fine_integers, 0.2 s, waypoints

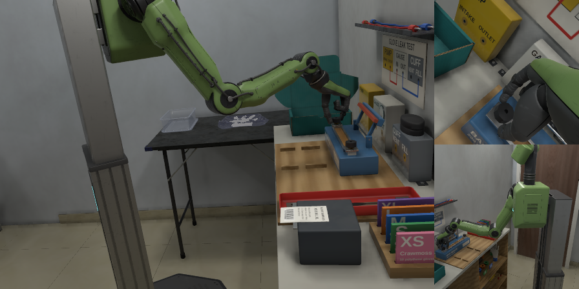R 616 -229 959, 0 0 -100, 98 -21 0, 19, tips 7 23 124, 23 69 126, 6 45 66, -10 42 58. Base. Camera -188 -1217 1317, 34 89 -31, 91 -39 -12
61573,-22876,95856,-24436,-19709,17,1854,737,2338,12443,2339,6924,12574,637,4460,6620,-999,4214,5844,0,0,0

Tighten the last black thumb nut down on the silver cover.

61589,-22876,95839,-24450,-19704,35,691,-263,3238,12443,3239,6124,12574,638,4460,6754,-999,4214,5944,11,0,-2
